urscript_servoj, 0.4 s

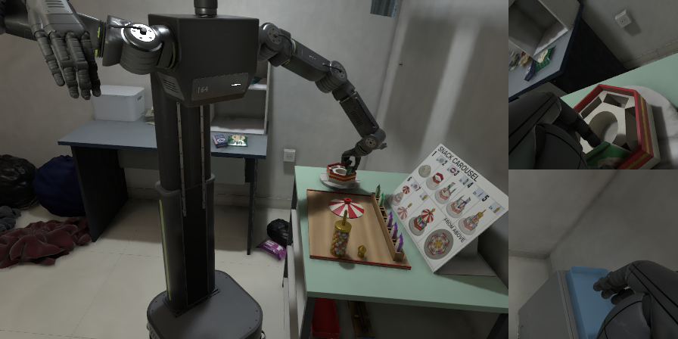R joints 52 114 -28 119 -74 70 -163, 370 -431 601, 0 0 -100, 100 0 0, 81, tips 13 -10 103, 18 89 104, 3 90 105, -11 90 102, -24 88 86. L joints 30 67 -80 52 86 -74 155, 227 613 86, 1 -4 -100, 98 -18 2, 12, tips 13 -22 104, 12 -57 105, 5 -37 62, -8 -34 56, -18 -33 50. Torso joints 941. Base. Camera 905 -564 720, -66 60 -45, 65 76 5
servoj([0.9122, 1.9861, -0.4925, 2.0698, -1.2961, 1.2149, -2.8490]) # right
rq_move(0) # right
set_thumb([0.013, -0.010, 0.103]) # right
set_index([0.018, 0.089, 0.104]) # right
set_middle([0.003, 0.090, 0.105]) # right
set_ring([-0.011, 0.090, 0.102]) # right
set_little([-0.024, 0.088, 0.086]) # right
servoj([0.5293, 1.1746, -1.3887, 0.9039, 1.4945, -1.2918, 2.7069]) # left
rq_move(216) # left
set_thumb([0.013, -0.022, 0.104]) # left
set_index([0.012, -0.057, 0.105]) # left
set_middle([0.005, -0.037, 0.062]) # left
set_ring([-0.008, -0.034, 0.056]) # left
set_little([-0.018, -0.033, 0.050]) # left
set_torso([0.941])
set_base([0.000, 0.000, 0.0000])

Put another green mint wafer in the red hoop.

servoj([0.5691, 1.3042, -1.3802, 1.1372, 1.4257, -1.3453, 2.7558]) # left
set_thumb([0.013, -0.021, 0.104]) # left
set_ring([-0.008, -0.034, 0.055]) # left
set_little([-0.018, -0.033, 0.049]) # left
set_base([0.000, 0.000, -0.0003])
